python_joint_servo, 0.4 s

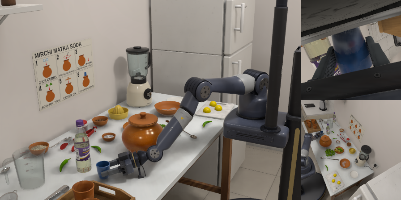R joints -62 89 41 -138 34 -31, 506 673 40, 75 62 -22, -64 77 0, 53. Torso joints 542. Base. Camera -329 1737 817, 46 -82 -33, -87 -48 -3
arm.servo_j([-1.091, 1.560, 0.715, -2.404, 0.599, -0.547])
arm.gripper.move(0.053)
torso.move(0.542)
base.move(0.000, 0.000, 0.000)

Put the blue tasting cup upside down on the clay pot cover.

arm.servo_j([-1.116, 1.389, 0.848, -2.268, 0.687, -0.290])
arm.gripper.move(0.049)
